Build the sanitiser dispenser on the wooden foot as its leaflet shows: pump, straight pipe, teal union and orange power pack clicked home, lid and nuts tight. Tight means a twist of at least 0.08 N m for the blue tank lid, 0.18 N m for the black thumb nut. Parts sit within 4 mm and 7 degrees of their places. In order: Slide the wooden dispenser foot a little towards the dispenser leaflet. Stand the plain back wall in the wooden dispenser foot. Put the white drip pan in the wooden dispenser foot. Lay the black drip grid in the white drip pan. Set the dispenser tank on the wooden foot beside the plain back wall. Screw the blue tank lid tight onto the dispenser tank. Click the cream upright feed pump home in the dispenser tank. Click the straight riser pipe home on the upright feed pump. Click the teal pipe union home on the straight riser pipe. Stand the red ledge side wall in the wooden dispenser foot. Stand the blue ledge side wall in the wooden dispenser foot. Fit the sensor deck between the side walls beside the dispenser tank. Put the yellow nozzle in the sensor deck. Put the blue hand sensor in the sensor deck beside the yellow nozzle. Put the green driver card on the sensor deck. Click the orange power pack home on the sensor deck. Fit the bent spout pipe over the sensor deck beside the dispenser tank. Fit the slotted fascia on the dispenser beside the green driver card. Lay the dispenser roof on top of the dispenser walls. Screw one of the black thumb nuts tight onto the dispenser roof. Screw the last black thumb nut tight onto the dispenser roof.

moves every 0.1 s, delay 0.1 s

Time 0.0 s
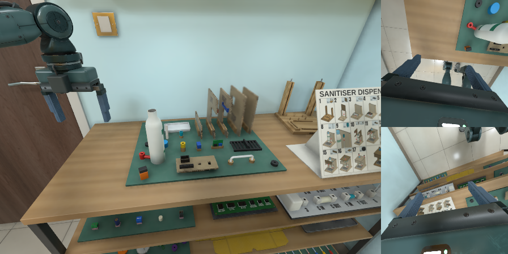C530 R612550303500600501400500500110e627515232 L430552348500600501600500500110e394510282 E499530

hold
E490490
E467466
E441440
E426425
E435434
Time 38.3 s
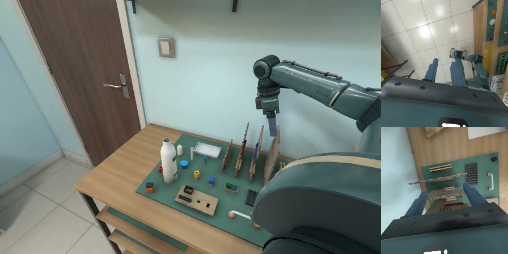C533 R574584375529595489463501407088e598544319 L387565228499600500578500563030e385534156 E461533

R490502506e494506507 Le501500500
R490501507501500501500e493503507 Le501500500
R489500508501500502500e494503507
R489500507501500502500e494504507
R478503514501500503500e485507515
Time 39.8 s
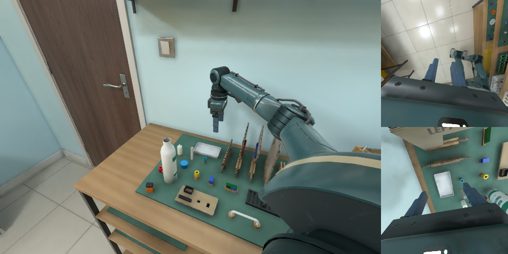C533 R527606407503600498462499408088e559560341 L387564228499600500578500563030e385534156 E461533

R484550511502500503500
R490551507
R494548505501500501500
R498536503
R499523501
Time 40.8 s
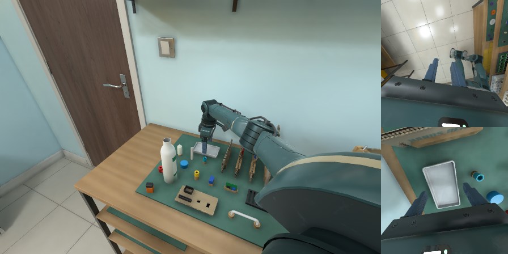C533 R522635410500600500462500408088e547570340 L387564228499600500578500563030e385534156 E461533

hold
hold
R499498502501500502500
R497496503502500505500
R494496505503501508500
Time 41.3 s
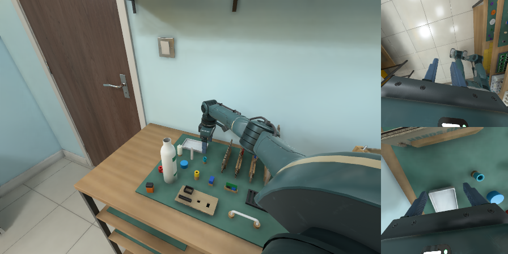C533 R521634411496600502462500408088e548570340 L387564228499600500578500563030e385534156 E461533

R493496506504501510500e514499498
R494498505504500509500
R496499503502500506500
R497502502501500503500
R499504501
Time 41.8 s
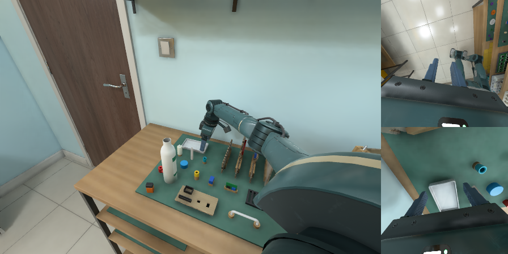C533 R518633413484598507461500408088e552570339 L387564228499600500578500563030e385534156 E461533

hold
R500502500
hold
hold
hold
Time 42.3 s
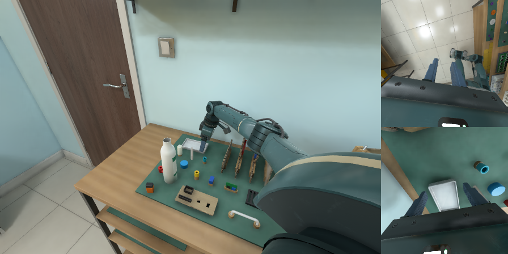C533 R518635413484598507461500408088e552570339 L387565228499600500578500563030e385534156 E461533

R497500503
R494500506
R494500506
R496500504500500500496
R499505502
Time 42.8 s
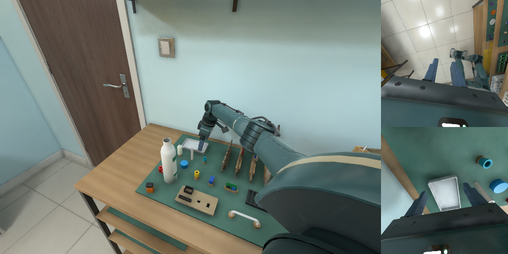C533 R516635415483598507461500408086e546569340 L387565228499600500578500563030e385534156 E461533

R500511500
R500514500
R500513500
R499507500
hold
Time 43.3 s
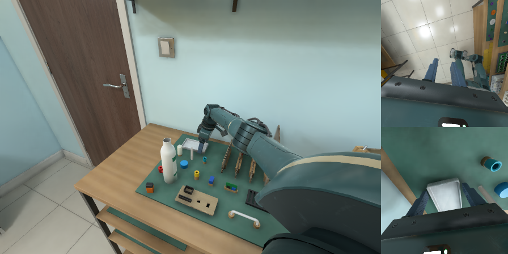C533 R516640416483598507461500408084e541570340 L387565228499600500578500563030e385534156 E461533

hold
R501500500500500500486
hold
hold
hold
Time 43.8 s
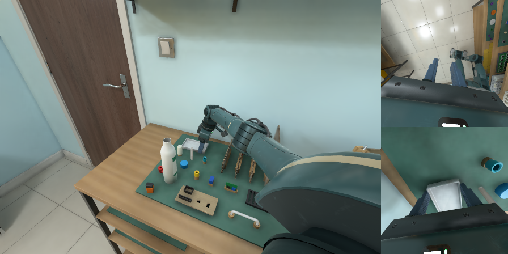C533 R516640416483598507461500408073e542570340 L387564228499600500578500563030e385534156 E461533

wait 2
R502487499
R504473497
R510460494
R514453491
R518451488
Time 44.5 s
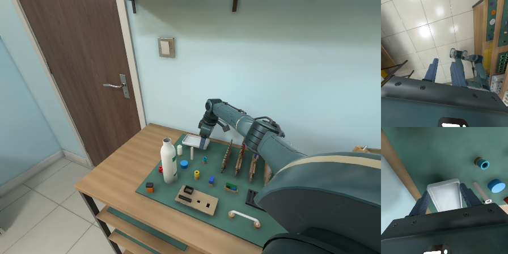C533 R519628414484598507461500408073e556568339 L387564228499600500578500563030e385534156 E461533

R521452486
R525454484
R527457483e536481490
R524466485
R517475489
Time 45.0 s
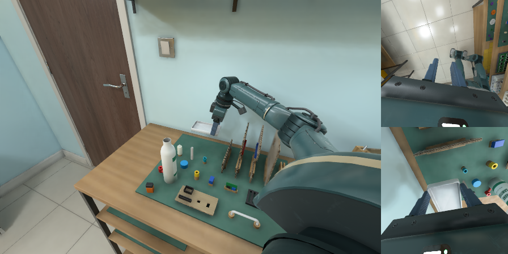C533 R531603406484598508461501408073e575559335 L387564228499600500578500563030e385534156 E461533

R509487494
R503496498
hold
R500500500
R500499500
R500495500e501495499 L500495500e500495500
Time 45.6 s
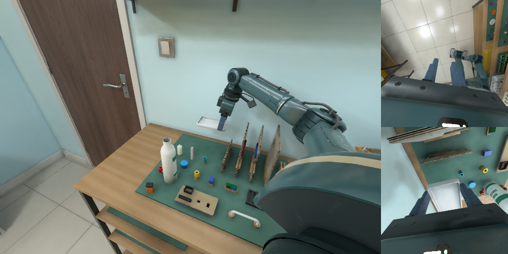C533 R535598403484598507461500408073e578557334 L387564228499600500578500563030e385534156 E461533

R500488500e501487499 L500488500e500487500
R500480500e501480500 L500480500e500480500
R500476500e500479500 L500476500e500479501
R500478500e500482500 L500478500e499481500
R500479500e500481500 L500480500e500481500
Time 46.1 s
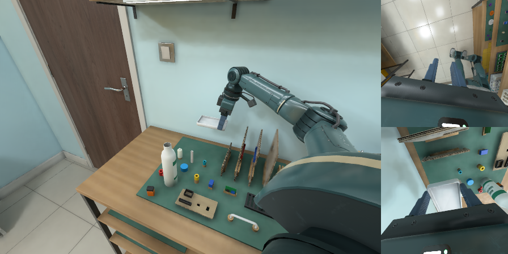C533 R535596403483598507461500408073e578556334 L387562228499600501578500563030e385532157 E461533

R500482500e500482500 L500482499e500482500
R500481501e500482500 L500481500e500481500
R500483500e500483500 L500483500e500482500
R500485500e501484499 L500486500e500484499
R500491500e501485499 L500491500e500487498
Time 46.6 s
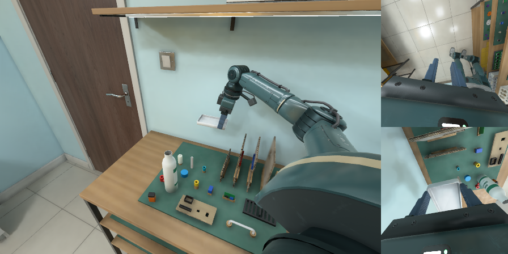C533 R535596403483598507461500408073e578556334 L387562228499600500578500563030e385532156 E461533

hold
R500500500
hold
hold
hold
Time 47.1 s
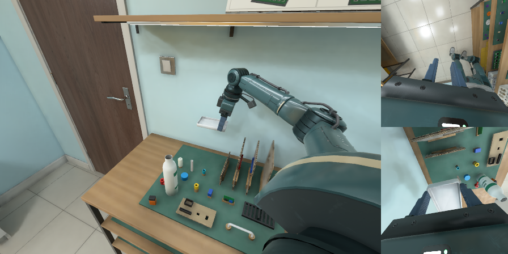C533 R535598403483598507461500408073e578557334 L387564228499600500578500563030e385534156 E461533

B497498497
B489493488
B478485475
B468478463
B460474455
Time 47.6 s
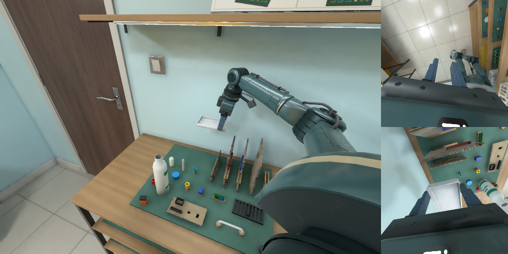C533 R535598403484598507461500408073e578557334 L387565228500600500578500563030e385534156 E461533

B455471450
B455471450
L500500499 B458473453
B464477459
B474483470
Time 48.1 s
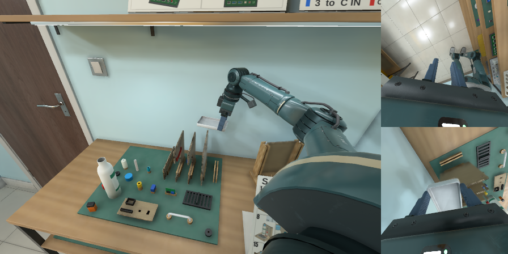C533 R535598403483598507461500408073e574557335 L387564228499600500578501563030e383534155 E461533

B485489482
hold
hold
hold
hold
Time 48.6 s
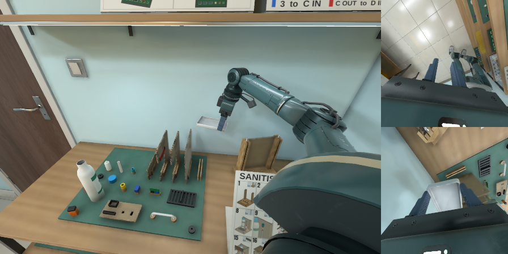C533 R535598403484598507461500408073e578557334 L387565228499600500578500563030e385534156 E461533

hold
hold
hold
hold
hold
E506503
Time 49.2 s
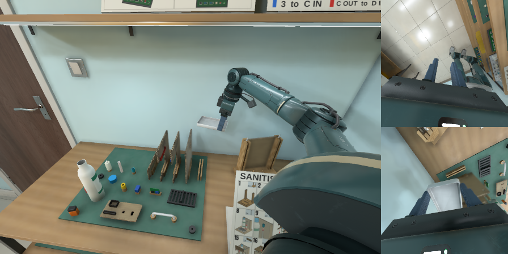C533 R535598403484598507461500408073e578557334 L387564228499600500578500563030e385534156 E461533

E527515
E558532
E584547
E593552
E580544
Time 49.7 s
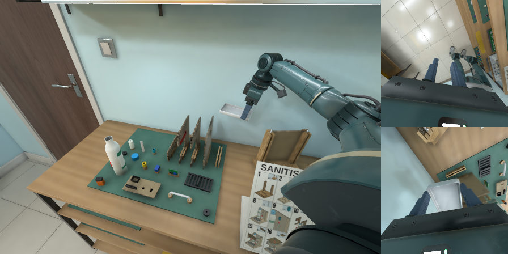C543 R585594386486598511436500423073e605554307 L392561261500600501593500537030e369531194 E478542

E550528
hold
hold
hold
hold
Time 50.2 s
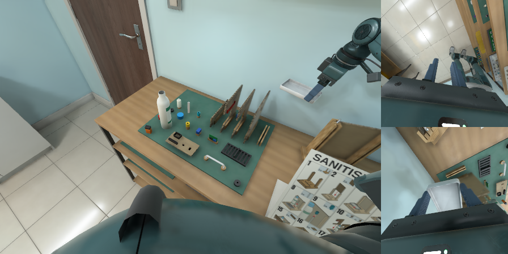C548 R610592370488598514424500435073e617552289 L399559280500600501598500521030e365529217 E488548

hold
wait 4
R506500491500499500500
R513500481500498500500
R521502469500497500500
R525505461500496501500
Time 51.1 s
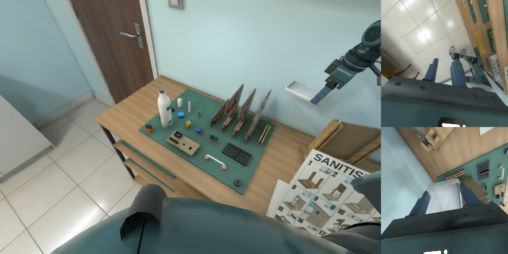C548 R615593363489598513425500433073e623549281 L399559280500600501598500521030e365529217 E488548

R528506458500495501500
R528507458500495500500
R527507458500495500500
R528508457500496500500
R528511458500496500500
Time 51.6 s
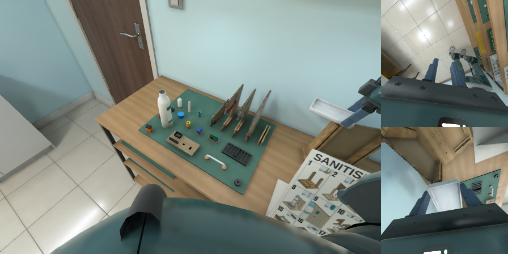C548 R630597340487598513432501427073e630531259 L399559280500600501598500521030e365529217 E488548

R527515459499495500500e500478474
R525519461499495501500
R525524463500496501500
R524529465500497500500
R521534469500497499500
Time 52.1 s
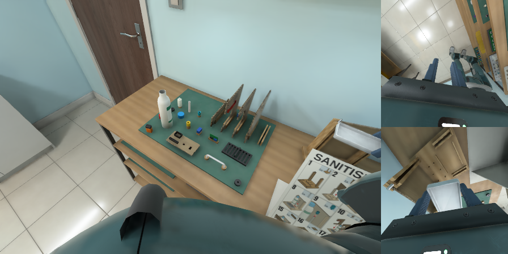C548 R644608319485598512438500422074e630522249 L399558280500600501598500521030e365528218 E488548

R517539474500497499500
R514542478500497500500
R512546483
R509548487500499500500
R506547491499499499500
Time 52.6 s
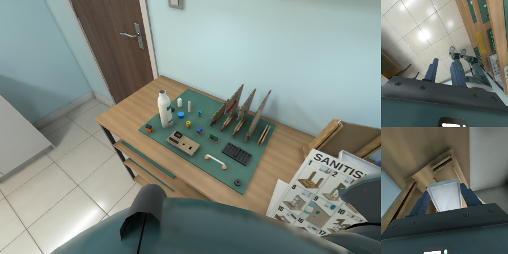C548 R652635308485598511441500419073e631530253 L399558280500600501598500521030e365528217 E488548

R504543494
R502531497
R500519499
R500510500
R500506500
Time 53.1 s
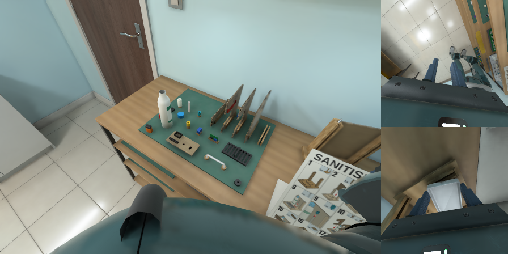C548 R652647307486598510441500419073e630538260 L399558280500600501598500521030e365528217 E488548

hold
R500501500
R500500500
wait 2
R499492501500498500500
R498486502500495500500
